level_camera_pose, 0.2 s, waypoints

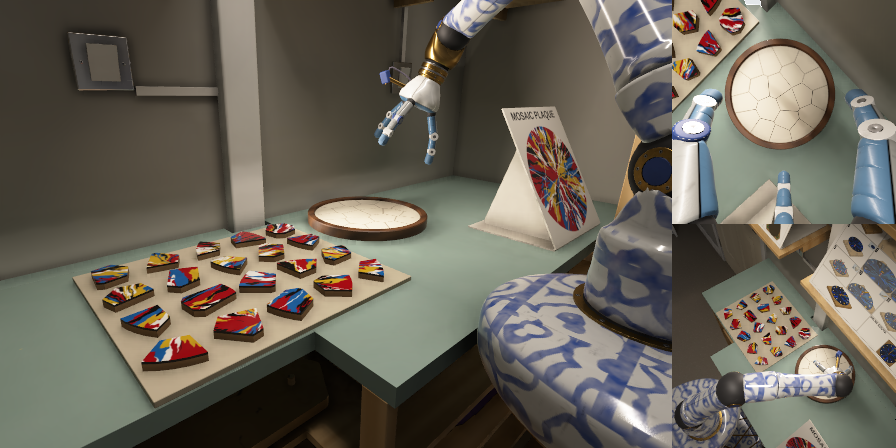R 141 110 901, -41 91 1, 48 20 85, 142, tips 0 -82 147, 71 41 147, -71 41 147. Base. Camera 294, 0 32 95, 100 -1 0
R535527475459591501548520585142t500500500i500500500m500500500 B500500500

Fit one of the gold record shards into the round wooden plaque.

R531527470460592502548520586142 B500500501
